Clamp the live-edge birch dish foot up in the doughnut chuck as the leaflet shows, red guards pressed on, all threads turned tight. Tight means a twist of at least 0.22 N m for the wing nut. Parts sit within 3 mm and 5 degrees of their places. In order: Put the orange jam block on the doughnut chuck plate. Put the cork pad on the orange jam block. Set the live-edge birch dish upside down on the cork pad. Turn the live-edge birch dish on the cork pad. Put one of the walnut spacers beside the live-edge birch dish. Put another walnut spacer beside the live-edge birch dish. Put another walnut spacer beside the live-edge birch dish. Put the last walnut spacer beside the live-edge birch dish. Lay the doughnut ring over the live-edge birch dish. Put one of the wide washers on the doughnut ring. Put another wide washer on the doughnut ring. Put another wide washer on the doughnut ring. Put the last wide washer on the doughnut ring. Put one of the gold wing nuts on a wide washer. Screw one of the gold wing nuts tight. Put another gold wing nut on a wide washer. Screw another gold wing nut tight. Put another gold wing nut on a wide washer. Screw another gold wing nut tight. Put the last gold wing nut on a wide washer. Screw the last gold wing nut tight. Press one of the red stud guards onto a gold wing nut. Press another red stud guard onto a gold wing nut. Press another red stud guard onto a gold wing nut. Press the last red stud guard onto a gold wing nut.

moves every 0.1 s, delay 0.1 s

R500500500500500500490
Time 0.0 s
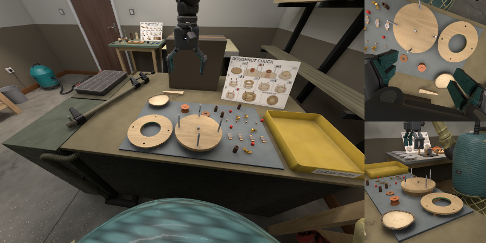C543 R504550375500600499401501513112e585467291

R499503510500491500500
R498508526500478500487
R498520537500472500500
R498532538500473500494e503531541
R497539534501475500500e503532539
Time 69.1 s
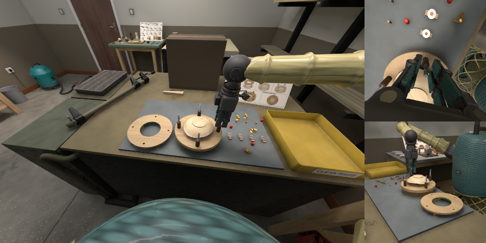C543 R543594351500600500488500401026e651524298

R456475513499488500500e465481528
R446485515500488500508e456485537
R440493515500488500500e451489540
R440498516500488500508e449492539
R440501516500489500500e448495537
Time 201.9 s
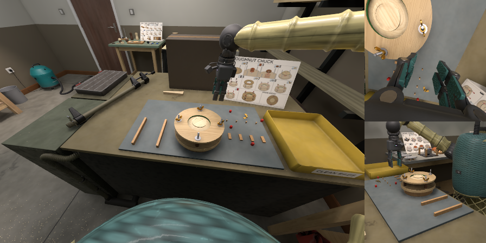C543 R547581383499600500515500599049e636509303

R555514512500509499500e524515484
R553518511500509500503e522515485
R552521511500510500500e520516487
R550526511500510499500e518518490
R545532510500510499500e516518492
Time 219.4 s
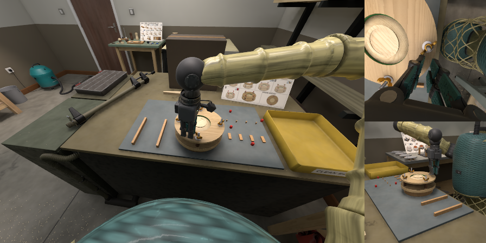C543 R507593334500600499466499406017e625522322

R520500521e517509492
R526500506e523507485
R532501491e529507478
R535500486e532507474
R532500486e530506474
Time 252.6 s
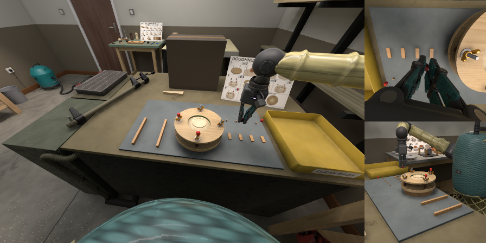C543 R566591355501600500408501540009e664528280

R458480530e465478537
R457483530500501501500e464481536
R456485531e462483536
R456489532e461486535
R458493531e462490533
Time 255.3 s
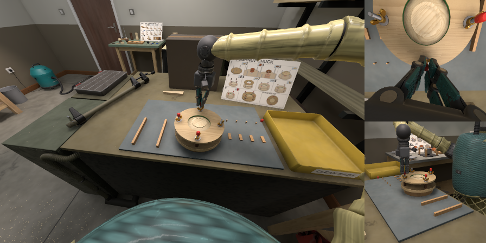C543 R524588378500600500409500542009e626514317

hold
hold
R500499500
R501496500
hold
R500499500
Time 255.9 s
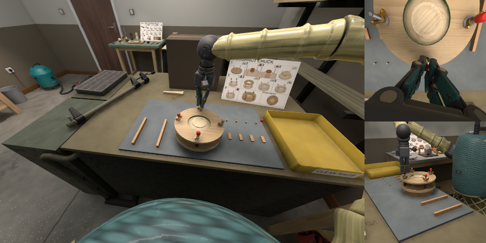C543 R524587378500600500409500542009e626514316

R499502500
R500503500
R500503500
R500503500
hold
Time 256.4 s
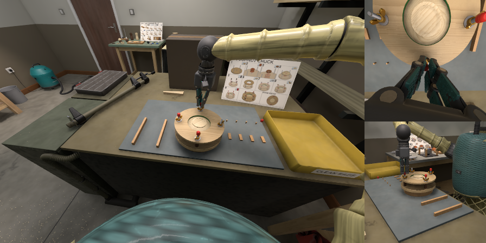C543 R524588378500600500409500542009e626514317

hold
R499499500
R499496499e501501500
hold
R500499499
R500501500
R499503500
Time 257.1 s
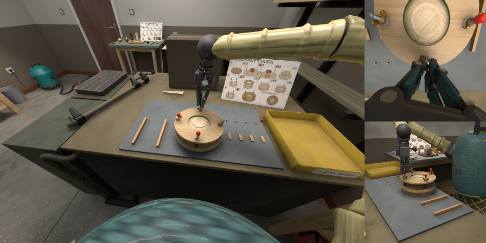C543 R524587378500600500409500542009e626514316

R499503500
R500503500
R500503500
hold
hold
R500499501
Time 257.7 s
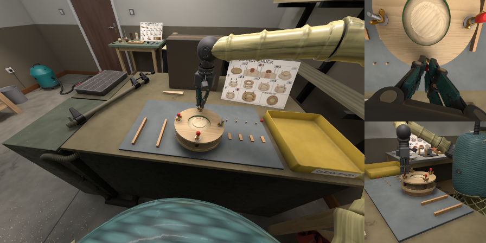C543 R524588378500600500409500542009e626514317

R499496502
hold
R499499501
R500501501
R500502501
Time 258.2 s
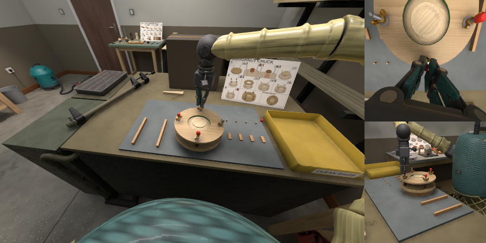C543 R524588378500600500409500541009e625514317

R500504501
R499505501
hold
hold
R499499500
R499496499
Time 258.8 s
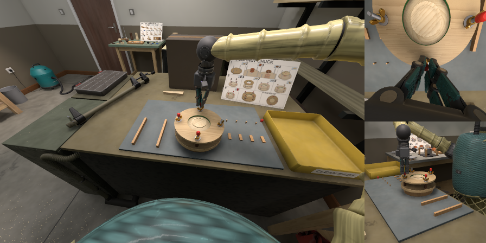C543 R524588378500600500409500542009e625514317

hold
R499499500
R499502500e501504502
R499503500
R499504500
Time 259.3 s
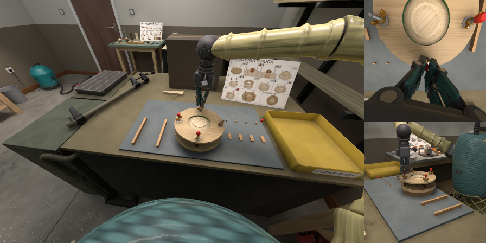C543 R523588378500600500409500542009e625514317

R499503500
hold
hold
R501499500
R502496500
hold
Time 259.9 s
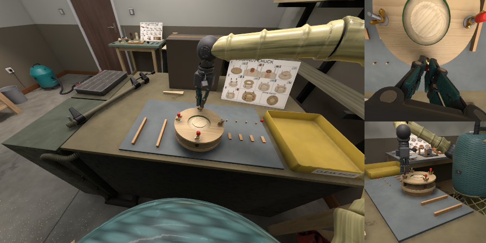C543 R524588378500600500409500541009e626514317

R501499500
R501501500
R501503500
R501504500
R500504500
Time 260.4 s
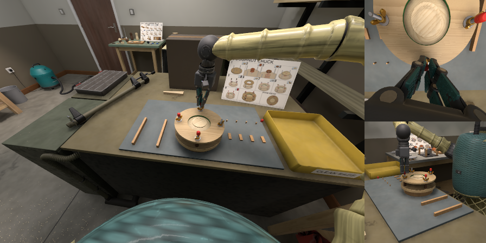C543 R524588378500600500409500542009e626514316

R500503500
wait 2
R500496502
R500490504e499499500
R503489508
R505492513
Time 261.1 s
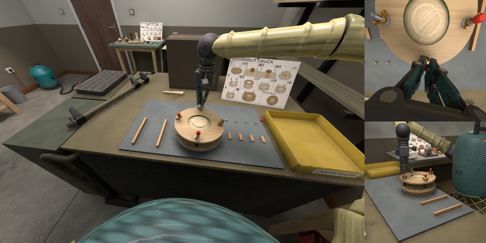C543 R524586379500600500409500542009e626514316

R505495511
R503497507
R502498504
R501499503
hold
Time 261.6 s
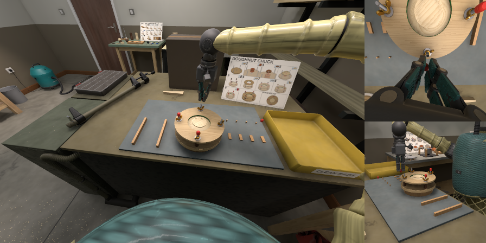C543 R526584383500600500409500542009e625514317

hold
hold
R495502489e502501499
R490505481e502500498
R492507485
R497507495
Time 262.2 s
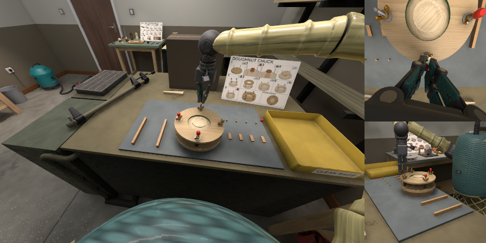C543 R524585379500600500409500542009e626513316

R500506500
R500504500
R499503500
R499503500
R499504500
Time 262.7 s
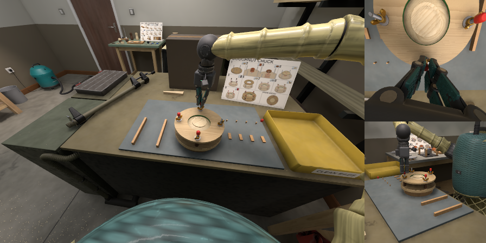C543 R524587378500600500409500542009e625514317

R500504500
hold
hold
R500499500
R500496501
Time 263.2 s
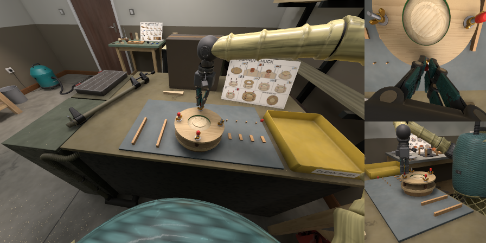C543 R524588378500600500409500542009e626514317

hold
R500499500
R500502500
R500503500
R500503500
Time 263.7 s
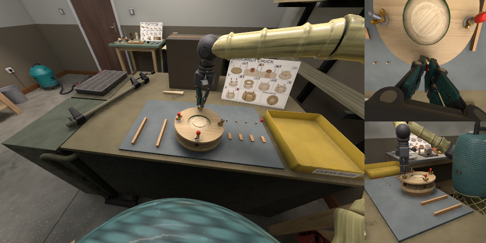C543 R524588378500600500409500542009e626513316

R500503500e502504502
R500503500
hold
hold
R500499500
R499496499
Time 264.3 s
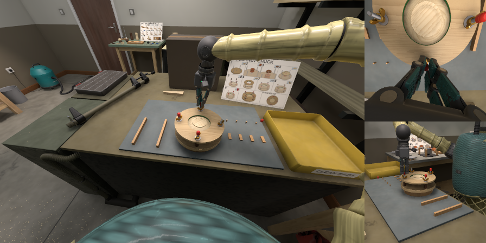C543 R524588378500600500409500542009e626515317

hold
R500499499
R500502500
R500503500
R499503500
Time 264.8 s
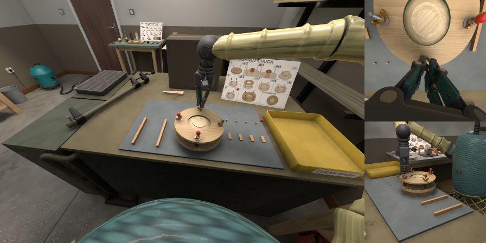C543 R524588378500600500409500542009e626514316

R499503500
R500503500
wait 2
R499499501
R499496502
hold
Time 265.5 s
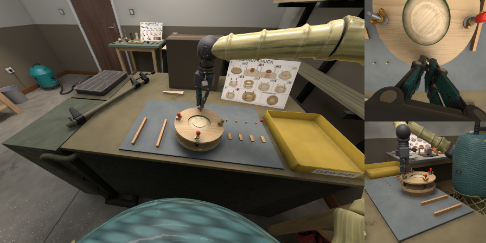C543 R524588378500600500409500542009e626514317

R499499501
R499501501
R499503501
R499504501e502505502
R500504501
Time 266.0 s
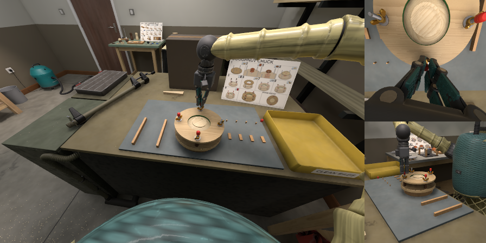C543 R524588378500600499409501541009e625514317

R500503501
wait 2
R499499500
R498496499
hold
R499499499
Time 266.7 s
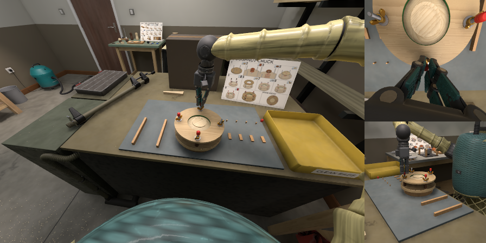C543 R523588378500600500409500542009e625514317

R499501500
R499502500
R499503500
R499504500
hold
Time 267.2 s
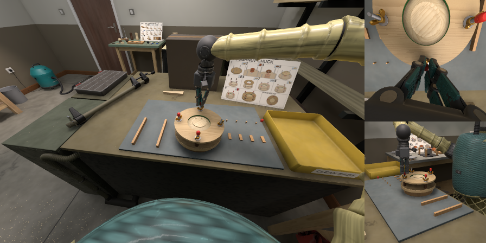C543 R523588378500600500409500542009e625514317

hold
R501499500
R502496501
hold
R501499500
R501502500
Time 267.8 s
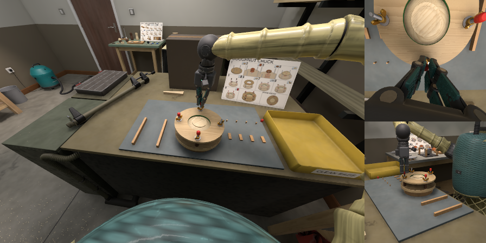C543 R524587378500600500409500542009e626514316

R501503500
R501504501
R501504501
hold
hold
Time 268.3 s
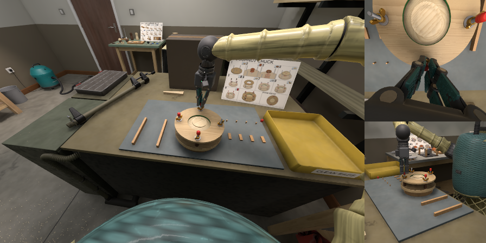C543 R524588378500600500409500542009e626514317

R500496502e500501501
R501490504e499499500
R503489508e499498499
R505491512e499499500
R504495511e499500501
R503497508e499501501
